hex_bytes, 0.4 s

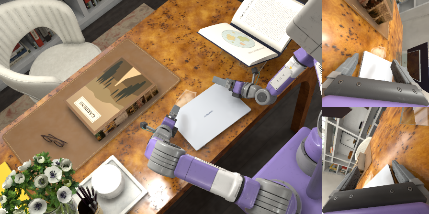R 35 1404 1001, -76 21 61, 52 76 38, 94. L -195 1404 834, 16 53 83, 53 -76 38, 94. Camera 1458, -14 84 53, 99 17 0

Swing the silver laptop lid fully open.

7DE7A981B8008008000007F786F8507F97E980E000
